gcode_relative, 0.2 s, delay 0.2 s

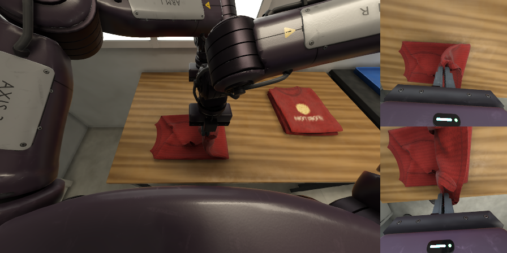R 341 -53 218, 0 0 -100, 1 -100 0, 3. L 530 -52 218, -1 0 -100, 0 -100 0, 4. Base. Head 0 57. Camera 125 -1 593, 54 0 -84, 0 -100 0

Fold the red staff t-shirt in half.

T1 G91 G1 X-0.2 Y3.0 Z-2.4 A0.0 B0.0 C0.0 S0.0
T2 G91 G1 X-0.2 Y2.5 Z-1.9 A0.0 B0.0 C0.0 S6.5
